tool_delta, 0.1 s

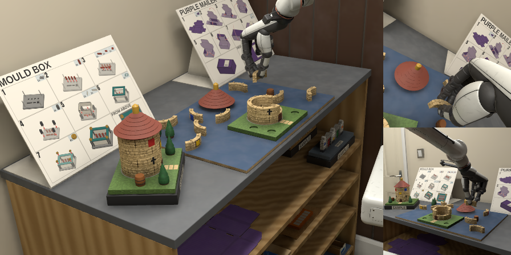R 168 598 1645, -1 100 0, -67 -1 74, 5, tips 21 52 177, 34 77 179, 9 79 178, -14 59 81, -31 59 73. Base. Camera 708, -3 43 90, 100 6 0

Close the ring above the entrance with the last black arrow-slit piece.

R503492497501500513495t503514496i498491497m500495498r499502498l500500499 B500500500
